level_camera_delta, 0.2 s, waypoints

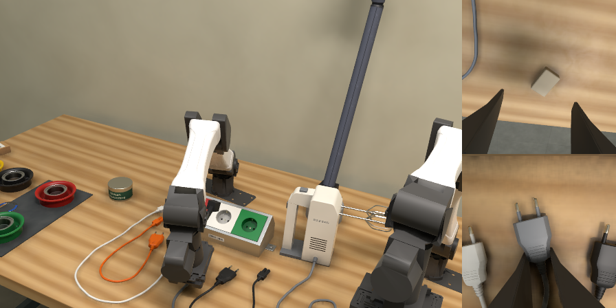R -45 733 881, 7 95 29, 97 0 -24, 24. L 309 617 617, 0 100 -1, 87 0 -50, 75. Camera 746, 2 45 89, 100 -4 0

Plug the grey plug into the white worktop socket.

R501490504493502503491 L500500500
